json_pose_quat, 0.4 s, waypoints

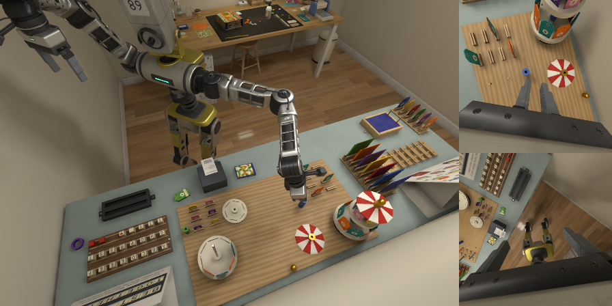R 398 -67 565, 0 0 -100, 0 -100 0, 110. L 276 719 176, -12 40 -91, 96 29 0, 20. Base. Camera 682 620 921, -51 -27 -82, -44 90 -2
{"right": {"position": [0.398, -0.067, 0.565], "rotation": [0.002, -1.000, 0.001, -0.001], "gripper": 0.110}, "left": {"position": [0.276, 0.719, 0.176], "rotation": [0.172, -0.583, -0.783, -0.129], "gripper": 0.020}, "base": [0.000, 0.000, 0.000]}

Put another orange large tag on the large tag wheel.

{"left": {"position": [0.156, 0.793, 0.099], "rotation": [0.200, -0.371, -0.903, -0.083]}}
